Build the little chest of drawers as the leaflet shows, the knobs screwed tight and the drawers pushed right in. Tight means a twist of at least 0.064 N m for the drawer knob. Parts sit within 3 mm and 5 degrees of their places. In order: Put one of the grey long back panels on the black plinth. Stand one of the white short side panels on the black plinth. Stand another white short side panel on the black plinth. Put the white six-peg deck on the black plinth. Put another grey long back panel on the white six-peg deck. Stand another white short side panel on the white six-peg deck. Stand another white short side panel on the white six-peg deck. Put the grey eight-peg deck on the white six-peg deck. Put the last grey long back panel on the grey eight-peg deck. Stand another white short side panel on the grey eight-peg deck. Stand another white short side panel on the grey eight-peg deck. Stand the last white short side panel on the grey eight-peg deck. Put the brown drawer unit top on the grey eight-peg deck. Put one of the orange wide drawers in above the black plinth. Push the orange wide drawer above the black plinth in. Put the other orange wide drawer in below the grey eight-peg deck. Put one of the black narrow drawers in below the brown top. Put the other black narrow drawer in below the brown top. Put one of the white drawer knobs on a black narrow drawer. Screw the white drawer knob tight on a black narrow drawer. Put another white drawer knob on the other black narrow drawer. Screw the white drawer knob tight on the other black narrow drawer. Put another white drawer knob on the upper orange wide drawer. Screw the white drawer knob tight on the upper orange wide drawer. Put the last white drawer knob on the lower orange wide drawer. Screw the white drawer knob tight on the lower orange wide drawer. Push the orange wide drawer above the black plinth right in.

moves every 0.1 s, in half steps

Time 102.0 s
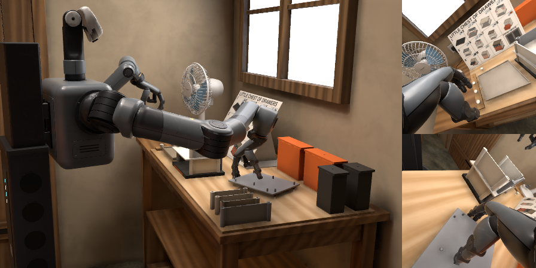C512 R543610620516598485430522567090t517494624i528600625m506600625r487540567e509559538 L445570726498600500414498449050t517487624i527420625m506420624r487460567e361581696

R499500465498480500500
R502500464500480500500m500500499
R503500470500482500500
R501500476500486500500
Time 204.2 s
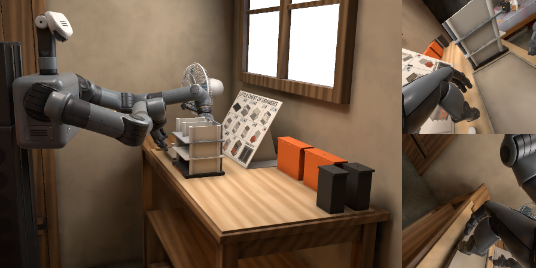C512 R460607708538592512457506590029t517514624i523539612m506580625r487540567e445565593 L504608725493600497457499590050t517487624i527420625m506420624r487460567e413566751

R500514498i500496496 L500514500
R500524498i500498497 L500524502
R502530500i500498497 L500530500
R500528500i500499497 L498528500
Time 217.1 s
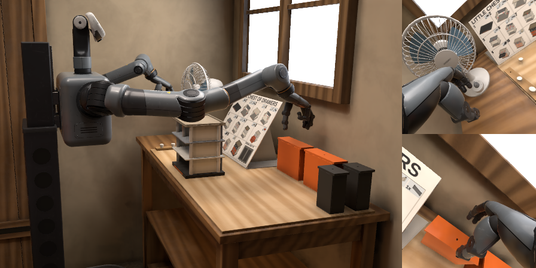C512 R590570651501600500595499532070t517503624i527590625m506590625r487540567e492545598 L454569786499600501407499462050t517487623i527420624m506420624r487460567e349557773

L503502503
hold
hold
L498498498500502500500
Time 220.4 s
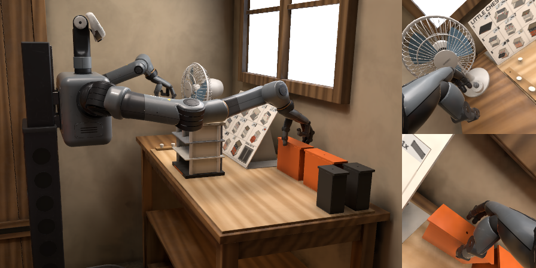C512 R591585651500600500595500531068t517504624i527589625m506589625r487540567e491552596 L454569786498600501407499463050t517487623i527420624m506420624r487460567e349557773

Rt500504500i500495500m500495500
Rt500504500i500495500m500495500
Rt500504500i500495500m500495500
Rt500504500i500495500m500495500
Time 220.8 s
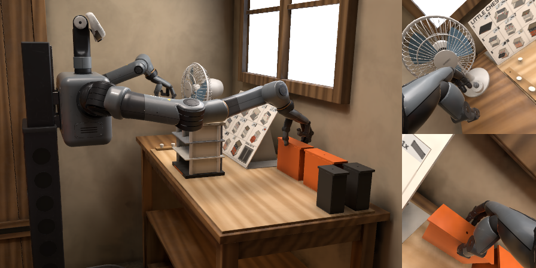C512 R591585651500600500595500531056t517509624i527582625m506582625r487540567e491552596 L454569786498600501407499463050t517487623i527420624m506420624r487460567e349557773

Rt500504500i500495500m500495500
Rt500499500i500495500m500495500
Ri500495500m500494500
Rt500504500i500499500m500499499
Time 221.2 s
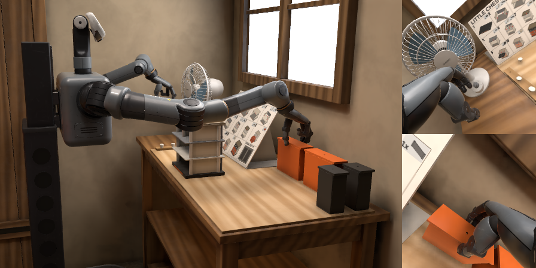C512 R591585651500600500595499531051t517509624i526576625m506576625r487540567e491552596 L454569786498600501407499463050t517487623i527420624m506420624r487460567e349557773

Rt500513499i500498500m500498499r500500498
Rt501520498i500495499m500495498r500500497
R498486500i499493499m500492498r500500497 L498484491500506500500
R498460500t501518498i499490499m500489498r500500497 L496456481500514502500
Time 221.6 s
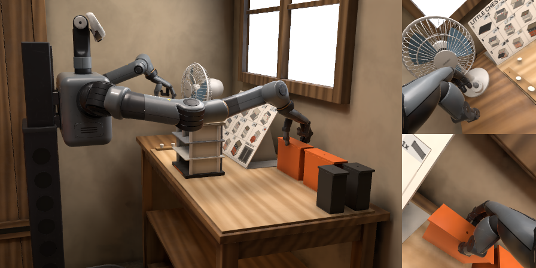C512 R591585651500600500595500531048t517513624i526577625m506577625r487540565e491552596 L454569786498600501407499464050t517487623i527420624m506420624r487460567e350557773

R486450489505498503500r500500497 L495428468499524504500
R459460471514496511500r500500497 L492410461497530503500
R439480450519496516500t501519497r500500497e478506413 L495404456497534503500
R429494433521498515500e468510395 L502408453497536505500
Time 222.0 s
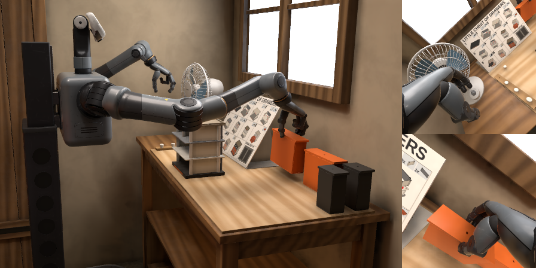C512 R583577645494599509594503533048t517512624i526576625m506576625r487540560e489551585 L453551778496600500401496485050t517487623i527420624m506420624r487460567e355549776

R425498422518498512500i499491498m500491497r500501497 L510416453496538507500
R427494421514498509500 L516428456494538507500
R430486419509500504500 L500446451490532506500e510428494
R429482421t502519498m500491498r500501499 L473474437484524507500
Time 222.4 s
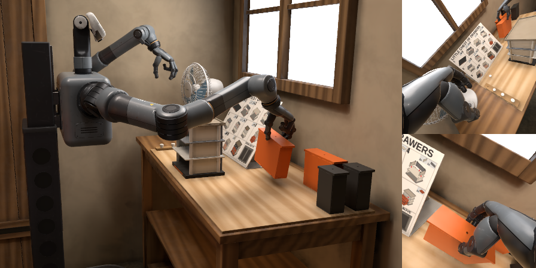C512 R567576629489598519594504534048t516512624i526576625m506576624r487541557e477552561 L455535767490599498401491513050t517487623i527420624m506420624r487460567e360531777

R427476423500500498500 L472502422487514505500
R426472426499500496500 L501522412497502497500
R436476439497500497500e425432439 L521530421501494494500
R457484462496500499500 L523524450503494495500
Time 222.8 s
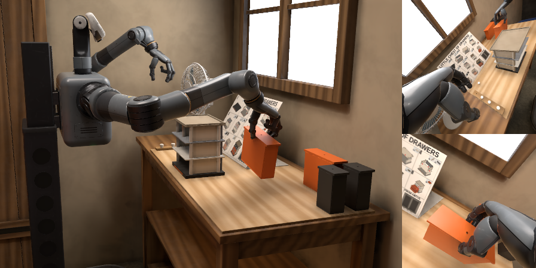C512 R554571615492598519594501533048t516512624i526576625m506576625r487542557e460541545 L453537751490599494402491518050t517487623i527420624m506420624r487460567e360532777

R472490478496500499500 L520520474501494496500
R475492484494498499500 L518518482501496496500
R475490482 L516516481501496496500
R474490480496500499500e465452490 L515514477503496497500
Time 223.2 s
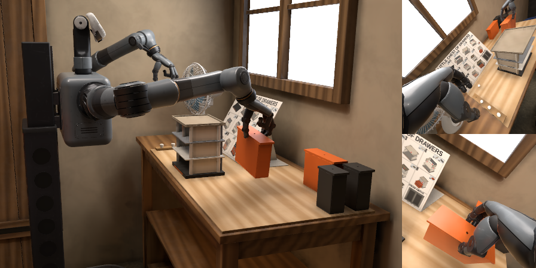C512 R547569609494599515594501534048t516512624i526576625m506576625r487542557e453531541 L458542745493600495401494514050t517487623i527420624m506420624r487460567e359529776

R474492480496500499500e467460493 L516516475503496497500
R461496483492498498500e469518481 L525524469503496497500
R445496478489496495500e468578470 L534534465503494495500e484394453
R438494466487498493500e461590471 L540538460506492493500e492374433
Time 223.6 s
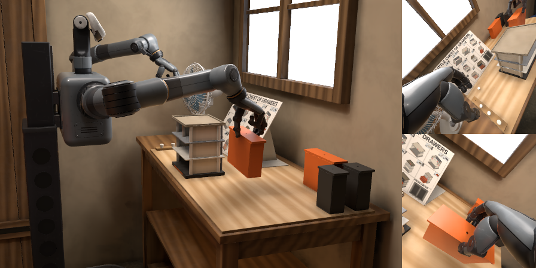C512 R538568605496599509594500535048t516512624i526576625m506576625r487542557e446535537 L464547738495600498401496511050t517487623i527420624m506420624r487460567e357513770

R442496465485498493500 L538538459506492493500
R449500472487498495500 L536534465503494495500
R468500487490498498500 L525524481
R488498497t503519498r500501499
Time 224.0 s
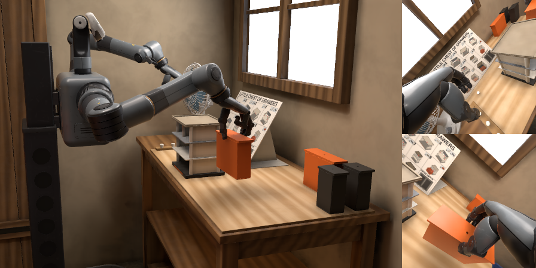C512 R528568598501600501593499536048t516512624i526576625m506576625r487542557e438547534 L471554731498600501400498507050t517487623i527420624m506420624r487460567e361496759

R497498503
L498498502500500498500
hold
L500500500
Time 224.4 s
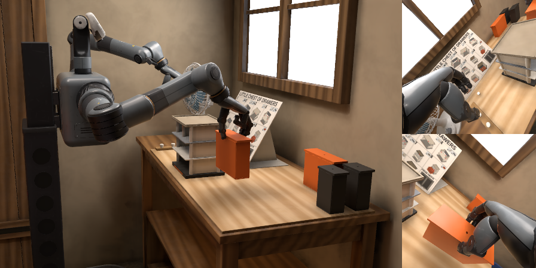C512 R528568599501600500593499536048t518512624i526576625m506576625r486543556e438547534 L471554731499600501400499507050t517487623i527420624m506420624r487460567e361496759

hold
B499500495
B496500486
B492500473
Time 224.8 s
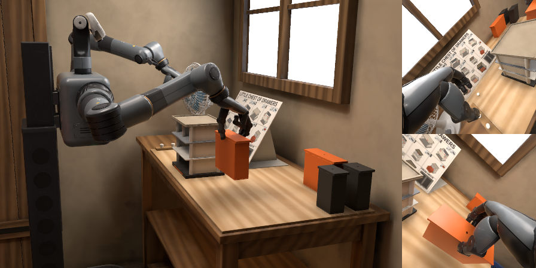C512 R526568596500600500594500535048t518512624i526576625m506576625r486543556e436547533 L472554729499600501400499509050t517487623i527420624m506420624r487460567e362496759

R497498495 L499498496 B489500462
B487501454
B485501446
B482501440
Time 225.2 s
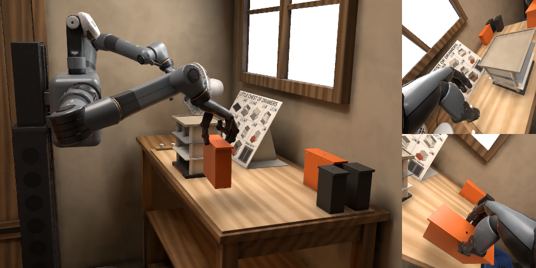C512 R512568573500600500598500521048t518512624i526576625m506576625r486543556e412547524 L478554712499600501403499523050t517487623i527420624m506420624r487460567e373496758

R498498500t500519497 B480501434
B480501429
L498498498 B479501425
B479501425
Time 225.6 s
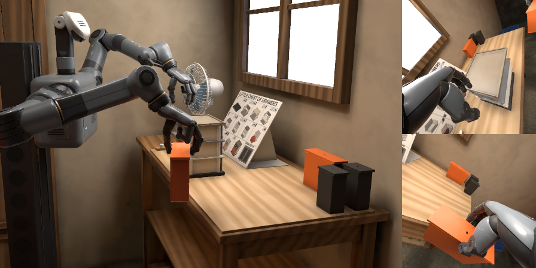C512 R483568544500600500600500499048t517512624i526576625m506576625r486543556e376548517 L480554687499600502410499544050t517487623i527420624m506420624r487460567e389495755

B479501426
B480501428
B482501432
L500500502 B484501439
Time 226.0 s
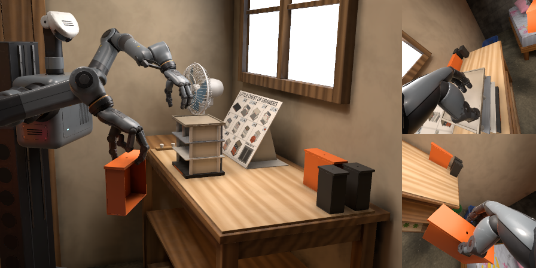C512 R449568521501600500597499477048t517512624i526576625m506576625r486543556e339548519 L477554662500600502422499562050t517487623i527420624m506420624r487460567e403495748

B486501448
B488501456
B492501467
R502498502 L502500502 B495501478
